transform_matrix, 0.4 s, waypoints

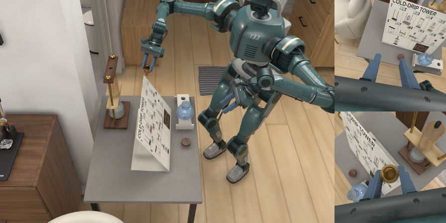R 548 -225 341, 53 23 -81, 40 -92 0, 33. L 477 249 424, 53 -37 -77, -57 -82 0, 39. Base. Camera 1264 866 1450, -41 -53 -74, -80 60 2
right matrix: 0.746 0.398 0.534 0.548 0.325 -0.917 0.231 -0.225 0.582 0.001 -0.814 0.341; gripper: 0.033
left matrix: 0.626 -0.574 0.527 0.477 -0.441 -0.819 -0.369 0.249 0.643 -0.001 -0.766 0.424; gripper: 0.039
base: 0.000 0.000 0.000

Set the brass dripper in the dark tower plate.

right matrix: 0.804 0.128 0.581 0.675 0.105 -0.992 0.073 -0.300 0.585 0.002 -0.811 0.416; gripper: 0.000
left matrix: 0.626 -0.577 0.525 0.477 -0.442 -0.817 -0.371 0.249 0.642 0.001 -0.766 0.424
